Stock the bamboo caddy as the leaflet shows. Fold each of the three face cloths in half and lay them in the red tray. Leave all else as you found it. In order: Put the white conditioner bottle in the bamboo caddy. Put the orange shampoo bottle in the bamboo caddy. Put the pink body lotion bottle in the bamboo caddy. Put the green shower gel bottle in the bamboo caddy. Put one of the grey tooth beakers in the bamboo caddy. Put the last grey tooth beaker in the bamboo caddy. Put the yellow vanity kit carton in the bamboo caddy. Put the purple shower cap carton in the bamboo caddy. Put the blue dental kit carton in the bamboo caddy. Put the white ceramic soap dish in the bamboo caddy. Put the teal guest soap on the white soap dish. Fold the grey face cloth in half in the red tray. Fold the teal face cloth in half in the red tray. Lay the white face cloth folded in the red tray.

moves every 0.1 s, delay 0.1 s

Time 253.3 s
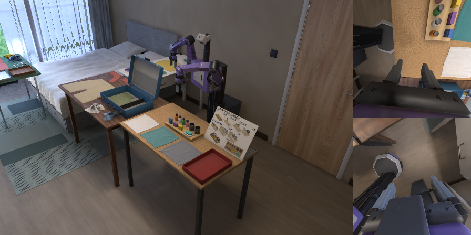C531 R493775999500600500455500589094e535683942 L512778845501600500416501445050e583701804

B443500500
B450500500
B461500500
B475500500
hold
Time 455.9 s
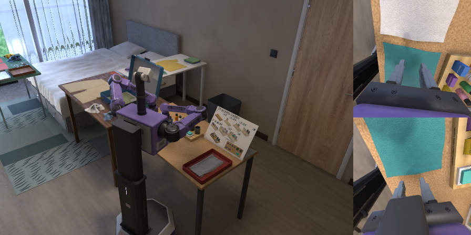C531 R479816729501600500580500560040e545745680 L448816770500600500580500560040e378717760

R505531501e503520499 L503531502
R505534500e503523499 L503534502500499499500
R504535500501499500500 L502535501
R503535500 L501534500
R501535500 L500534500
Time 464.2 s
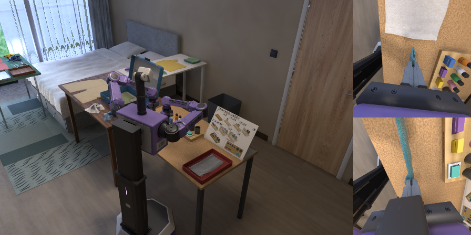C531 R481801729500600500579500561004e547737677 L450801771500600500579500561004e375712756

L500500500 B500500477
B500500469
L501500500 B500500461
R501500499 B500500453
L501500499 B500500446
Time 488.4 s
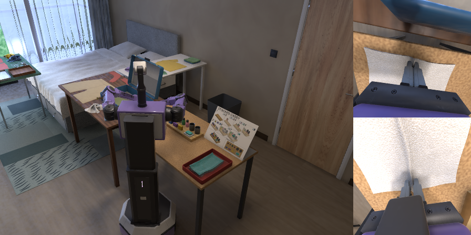C531 R436844784500600500576500565012e511759763 L402844823500600500576500565005e361745765

R500503501499500500500
hold
L500503501499500500490
R500503501500500500490
hold
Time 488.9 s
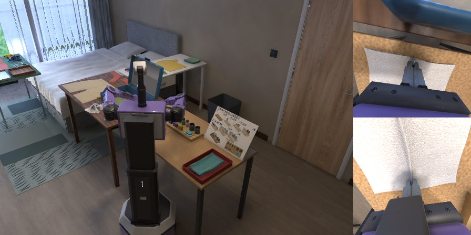C531 R436844784500600500576500565005e511759763 L402844823500600500576500565004e361745766

hold
hold
L500504501
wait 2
R501500501 L500499501501501500500
R501495501500501500500 L500494501
R501487501 L500487501
R500479500 L500479500
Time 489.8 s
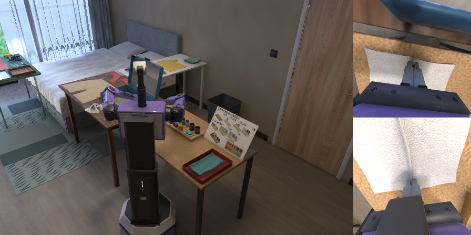C531 R436844784500600500576500565004e511758763 L402844823500600500576500565004e361745765

R500471499 L500471499
R500466499e506483500 L499466499
R500464499 L499463499
R500463500499500500500 L499463500e493482494
R500463500 L500463500
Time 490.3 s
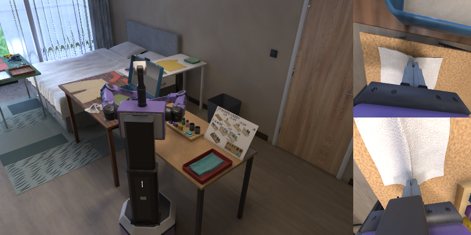C531 R436832784500600500577500564004e513752763 L402833823500600501576500565004e358737764

R501462500 L500462500
R500462499 L500461499
R500463498500499500500e504480497 L499462497499499500500
R500464495500496500500e503483497 L495464492499497500500
R500466492500494500500 L491467485500494500500
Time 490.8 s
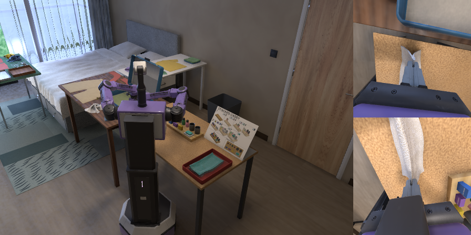C531 R436817784500600500576500565004e515743762 L402817823500600501576500565004e356730761

R500471488500490500500 L486472475500490500500
R498476483499487500500 L482476467500487500500
R498481481499485500500 L479481461499485500500
R497485480499484500500 L478485457499484500500e468480470
R497487481500483500500e501497499 L478487456499483500500
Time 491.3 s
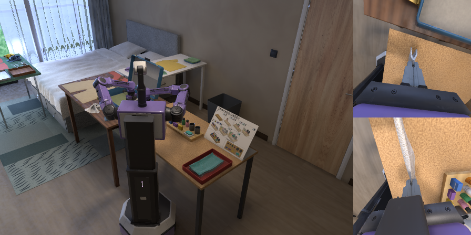C531 R436806779499600500567501574004e517737760 L397806813500600501567499574004e347720752

R496488480500482499500e499499500 L478488455499483500500
R496488480500482499500 L479488455499483500500
R495487481500483500500 L480489455499483500500
R495489483500485500500 L482490458499484500500
R496490486500486500500 L485491462499486500500
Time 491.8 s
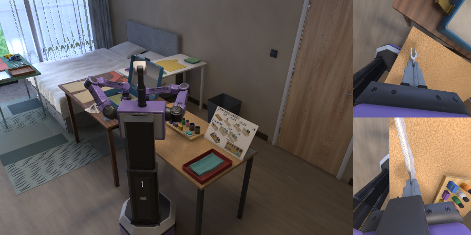C531 R434800771500600500547500588004e517735760 L388800796501600501548499588004e335713738

R497493489499489500500 L488493470499488501500
R497494492500492500500 L491495478500491501500
R498496495500495500500 L495497487
hold
hold
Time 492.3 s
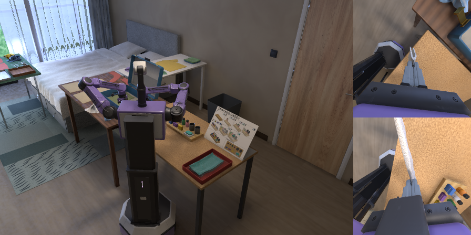C531 R433797766500600500534500594004e516734760 L383797784500600501534499594004e329710728

L499500499
hold
hold
hold
L500500500500499500500
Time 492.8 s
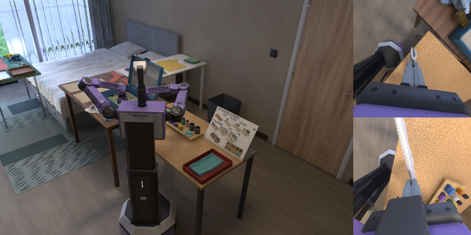C531 R432797766500600500534500594004e516734760 L383797783500600501534499594004e329710728

B496500495
B484500481
L501499499 B468501462
R502498495 B455502445
L503496494 B449503439
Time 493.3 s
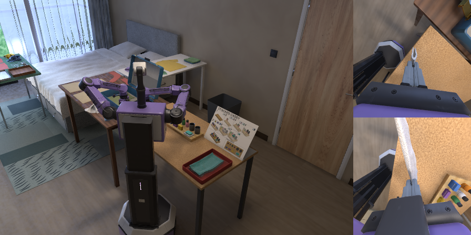C531 R437798759500600499540501592004e519734750 L389798779500600500539500592004e331710726

B452503443
B462502454
B478501474
B493501490
R499502505 L498502505 B501501495
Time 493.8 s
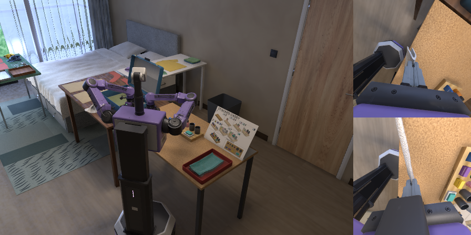C531 R449797737500600500553500585004e529734713 L405797764500600501553499585004e339710723

B501501490
L500499499 B500501481
R501499497 L501498496 B500501473
L501499497500501500500 B500501466
B500501460
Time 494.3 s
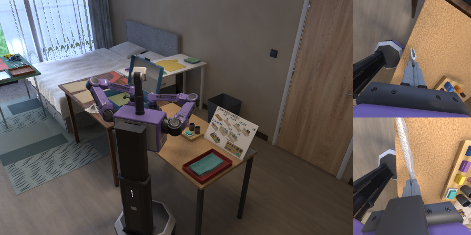C531 R454797737500600500558500581004e532734708 L412797767500600501558499581004e343710728

L501501502 B500501454
R501500500500501500500 B500501448
B500501443
R501499498 B500501438
B500501433
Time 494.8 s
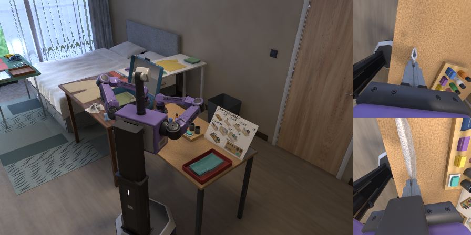C531 R471797732500600500573500569004e541734690 L434797770501600500573500569004e359710743

L501500500 B500501428
L501500500500501500500 B500501424
B500501421
B500501419
B500501417
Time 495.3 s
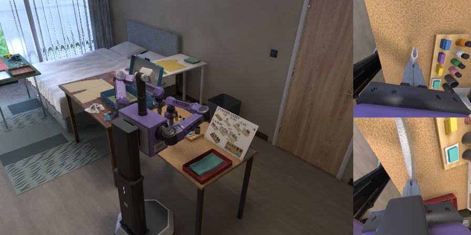C531 R492797719500600500589500546004e548734661 L468797765501600500589500546004e387710760

R500500499 B501501415
L500500500 B501501413
B501501412
B500501412
B500501413
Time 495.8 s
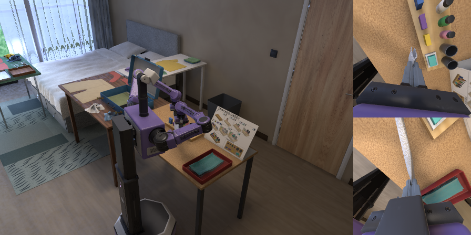C531 R511797697500600500599500516004e547734625 L503797749500600500599500516004e424710769

B501501414
B501501416
B501501418
B501501420
B501501424
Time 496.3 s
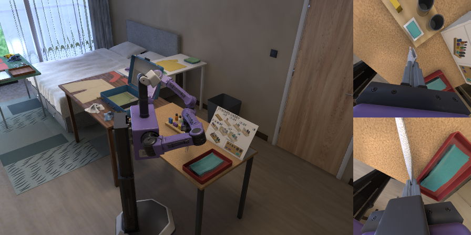C531 R523797672500600500599500485004e534734591 L530797723500600500599500485004e462710767

B501501427
B501501432
B501501437
B500501442
L499500501 B500501448
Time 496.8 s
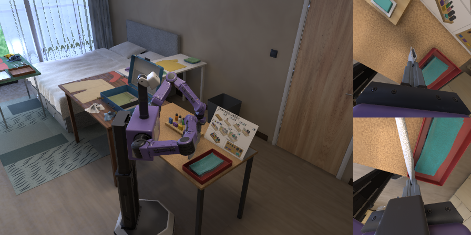C531 R526797649500600500592500461004e516734568 L546797697500600500592500461004e492710756

B501501454
B501501460
R500500501 B501501464
L500500501 B501501471
B501501479
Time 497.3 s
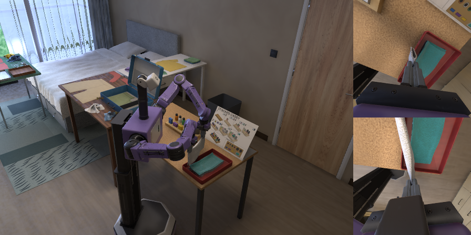C531 R525797635500600500585500447004e501734555 L552797679500600499585500447004e508710745

R500499501 B501501486
L500500502 B500501493
hold
hold
hold
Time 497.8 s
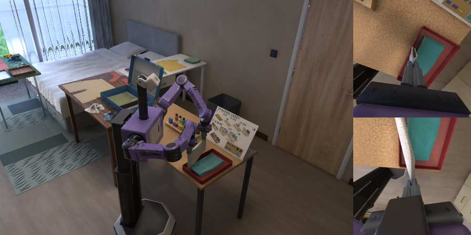C531 R524797632500600500583500444004e497734553 L553797675500600499583500444004e513710742

hold
hold
B500500500
hold
hold
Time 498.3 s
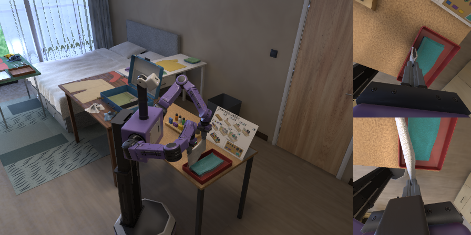C531 R524797632500600500583500444004e497734553 L553797675500600499583500444004e513710742

hold
hold
hold
hold
hold
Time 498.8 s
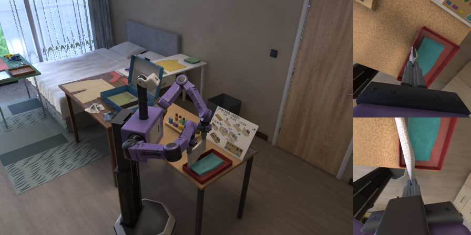C531 R524797632500600500583500444004e497734553 L553797676500600499583500444004e512710742

hold
hold
hold
hold
hold
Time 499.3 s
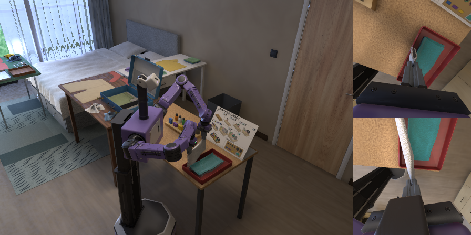C531 R524797632500600500583500444004e497734553 L553797675500600499583500444004e513710742

hold
hold
hold
hold
hold
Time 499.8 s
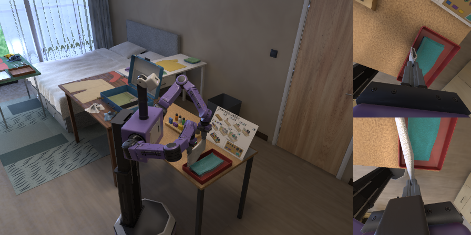C531 R524797632500600500583500444004e497734553 L553797675500600499583500444004e513710742

hold
hold
hold
hold
hold
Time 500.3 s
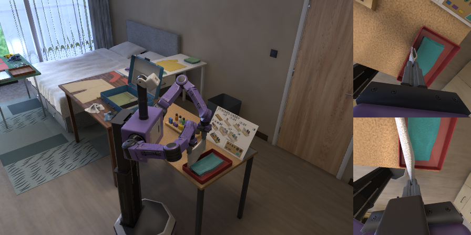C531 R524797632500600500583500444004e497734553 L553797675500600499583500444004e513710742

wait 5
R503501499 L504500498
R506502498500501500500 L509500496501501500500
R511503496500503500500 L516502492501502500500
R515504494500505500500 L522503490501504500500
R519505493500506500500 L528505486500506500500
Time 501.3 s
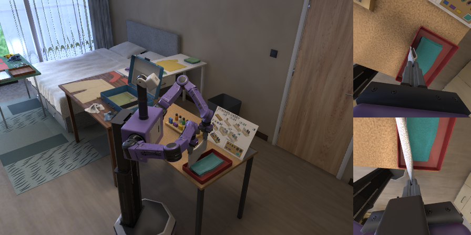C531 R526798631500600500582500443004e497734553 L556798674500600500582500443004e514710740

R522505492500507500500e502506501 L532505484500508500500
R524505491500508500500e502507500 L535505483500508500500
R525505491500508500500 L536505482500508499500
R526506491500509500500 L537505481499508499500
R526506491499508500500 L537506481499509499500
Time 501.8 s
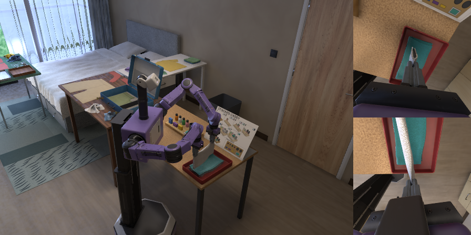C531 R535800628499600500576501435004e498736553 L569800668499600501576501435004e522712730

R526506492500509499500 L537506481499509499500
R525505492500508499500e504507505 L536506482500509499500
R523505493500508499500 L533505483500507500500
R521504493500507500500 L529504485500507500500
R517504494500505500500 L523503488
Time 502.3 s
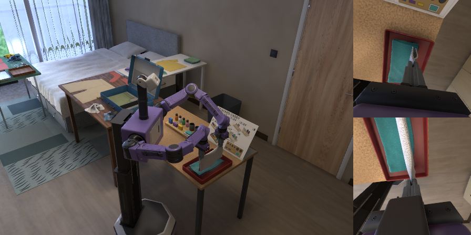C531 R546802625500600500568500427004e499738555 L584802660499600501568501427004e530718719

R512503496500504500500 L517503491500504499500
R507501498 L510502495500503499500
hold
hold
hold
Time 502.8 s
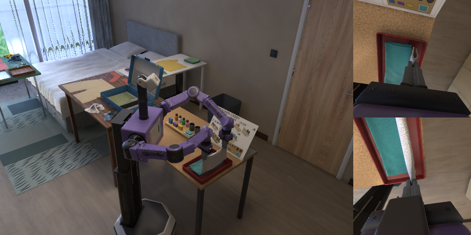C531 R550803623500600500565500424004e500739556 L589803657500600500565500424004e533721713

hold
hold
hold
hold
L500499500
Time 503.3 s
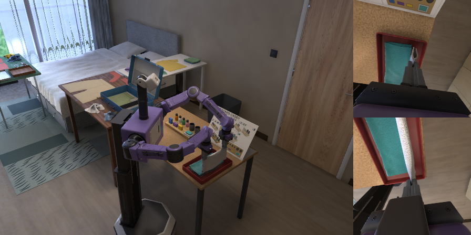C531 R550803623500600500565500424004e500739556 L589803657500600500565500424004e533721713

Le501503503
hold
hold
hold
hold
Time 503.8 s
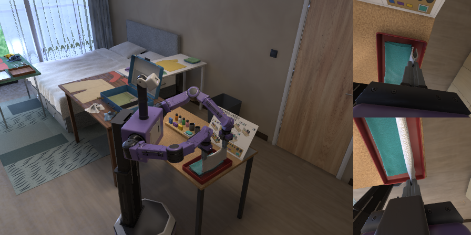C531 R550803623500600500565500424004e500739556 L589803657500600500565500424004e534722714

hold
hold
hold
hold
hold
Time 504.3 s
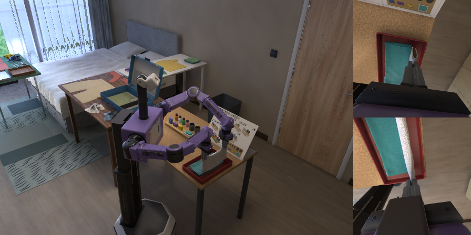C531 R550803623500600500565500424004e500739556 L589803657500600500565500424004e534722714

hold
R499502501 L499502500
R499505501 L499505501
R498509502 L498509502
R497512502 L498512503499500500500
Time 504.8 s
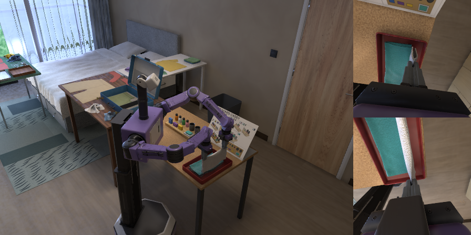C531 R550804623500600500565500424004e500739557 L589804657500600501565500424004e534722714

R496515504e502509501 L496515504
R494517506e502510501 L494516506
R492516509e502509502 L492515509
R490513511500501499500e502506503 L490513511
R488512513 L489512513
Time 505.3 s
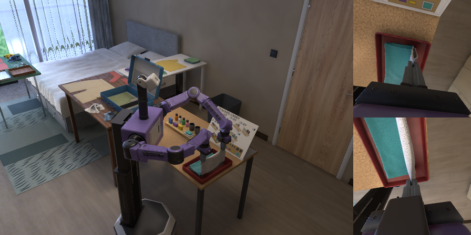C531 R548810626500600500565500424004e501742557 L587810660500600500565500424004e534723716

R488511513499501499500 L488511513
R488512513 L488511513499500499500
R489512513498500499500 L489511513498500498500
R489512512498500498500 L489512513498500498500
R489512513498500498500 L489513513497500498500
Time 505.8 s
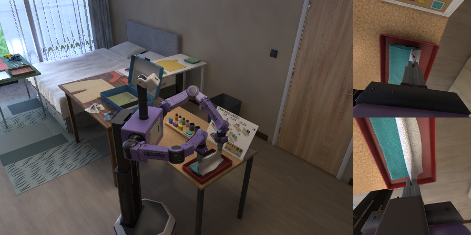C531 R543815631501600499565498424004e502743560 L583815665501600498565498424004e532724722

R489513512497500497500 L489513512497501497500
R489513512496500497500 L490513511496501497500
R490513511495500496500e504502513 L490513511496501496500
R490513511495501495500 L490513511495500496500
R490513511495501495500 L490513511494500495500
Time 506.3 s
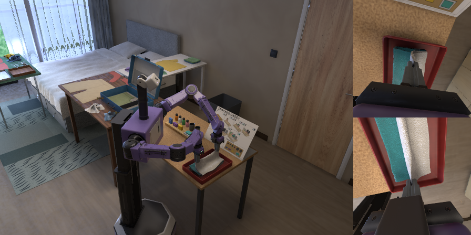C531 R539820636505600494565492424004e504744564 L578820670505600494565492424004e530724730

R490513511494500495500 L490513510494500495500
R490513511494500495500 L491513511494500494500
R491513511494500495500 L490514511494500495500
R491514510494500495500 L491514511494500495500
R491513510494500494500 L490513511494500495500e488512524
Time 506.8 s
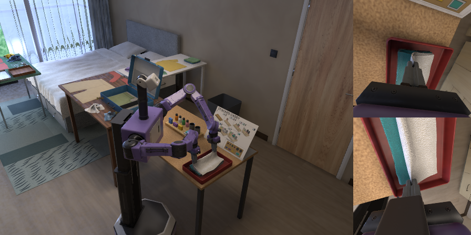C531 R535826640512598486564481425004e505744572 L575826674512598486564481426004e526727739

R490513510494500494500 L491513511494500494500
R490513511494500494500e502502523 L491513510493500494500
R491512510494500495500e502505523 L492512509494500494500
R493511508494500495500 L492510508494500495500
R495508506 L494508506496500496500
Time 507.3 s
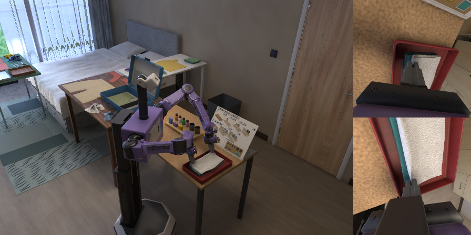C531 R531831645519596478562470427004e506744581 L571831678520595477562470428004e521732748

R496506504497500497500 L495506504497500497500
R497503503 L497504502498500498500
R498502501498500499500
hold
hold
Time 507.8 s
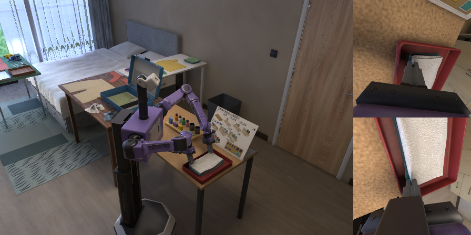C531 R530833646522594474561466429004e506745586 L570833680523594474561465429004e519734752

hold
R500500500500500500518 L500499500500500500518
hold
hold
hold
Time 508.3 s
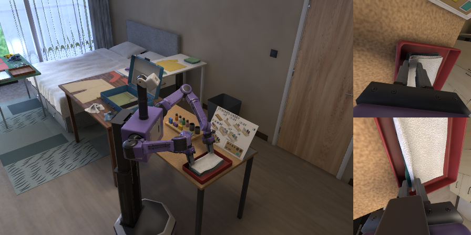C531 R530833646522594474561466429022e506745586 L570833680523594474561466429022e519734752

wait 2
R498496501501500500500 L499496501
R497491502501500501500 L498492502501500501500
R496485503503500502500 L497486504503500503500
R496480504504500504505 L496481504505501504504
R496474503507500506500e499493482 L496476504507500506500
R495469501509499508510 L495471502509500507512e499483493
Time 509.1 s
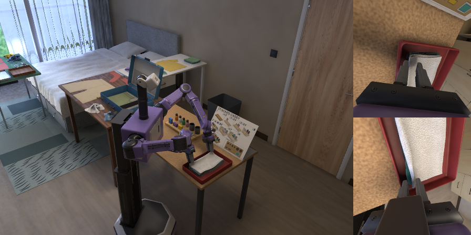C531 R529829647521595476562468428027e506742585 L569829681521595476562468428024e517732753

R492468497509499508500 L492469500509499508500
R489468493508498507511 L489468498508498507512
R486469490506497505500 L485469497506498506500
R484470488505497504512 L483470497505497505511
R483471488504497504500e492486474 L482470496505497505500
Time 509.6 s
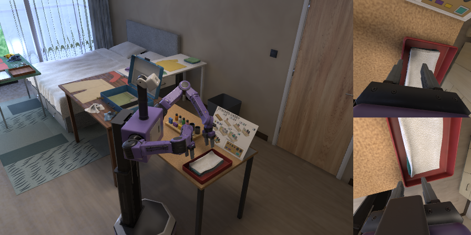C531 R526817646512599488566483426048e505738574 L566817681512598487565482426048e516725750

R483471487504497504511e492490475 L482470496505496504512
R483471487504496505500 L482471495505496504500
R483471486504496505511 L482471495504496504511
R483471486504496505500 L482471495504497505500
R483472487504497504508 L482471496504497505508e492485495
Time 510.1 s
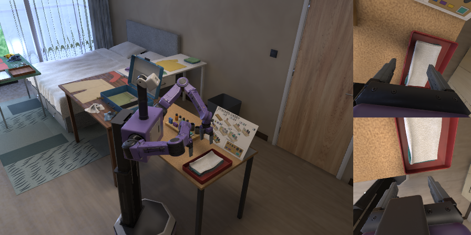C531 R519805641506600494570491429082e501733563 L558805680507600494570491429082e513717748

R484474488503497504500 L484473496504497505500
R486477489503497504504 L486477496503497504504
R489482491e492495486 L489481497503498503500
R492486494e495498491 L491486498502498502500
R495492497501499502500e497499494
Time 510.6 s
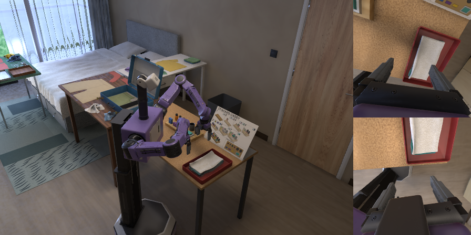C531 R513794636502600500573499432094e496729555 L552795678501600499573498432094e510711746

Re499501497
L499499500
R500500500500500500500
R500500499
hold
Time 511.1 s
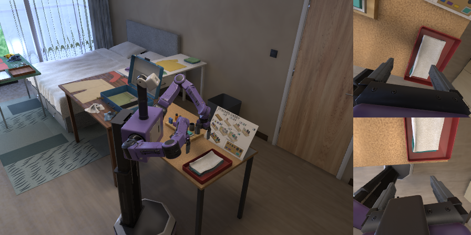C531 R512792635500600500574500433094e496729553 L551793678500600500574500433094e509710745

hold
R500500500
hold
hold
hold
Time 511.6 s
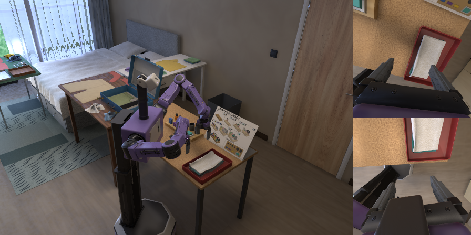C531 R512792635500600500574500433094e495729553 L551793678500600500574500433094e509710745

hold
hold
hold
hold
hold
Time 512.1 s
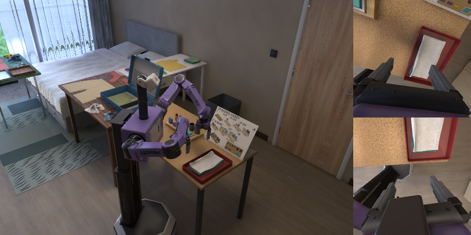C531 R512792635500600500574500433094e495729553 L551793678500600500574500433094e509710745

done
